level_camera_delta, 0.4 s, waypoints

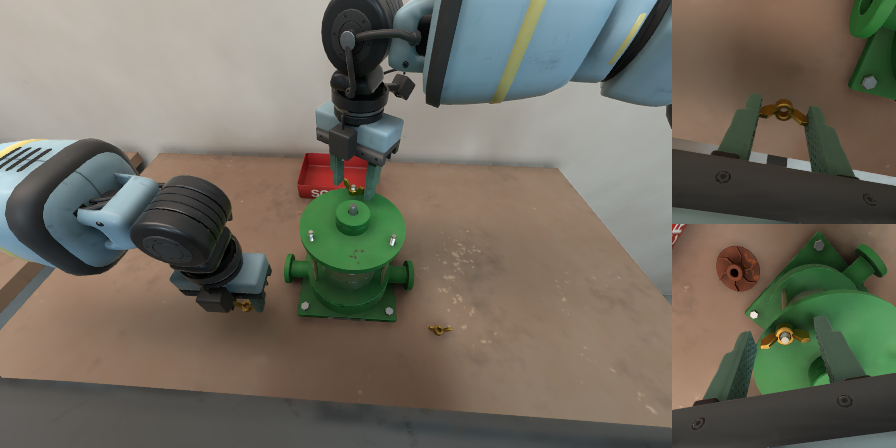R 29 274 315, 0 100 0, 80 0 -60, 52. L -151 398 160, 0 100 0, 100 0 -6, 39. Base. Camera 483, 0 77 64, 100 0 0

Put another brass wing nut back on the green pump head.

R501485499500500500500 L500499500500500500485 B500500500
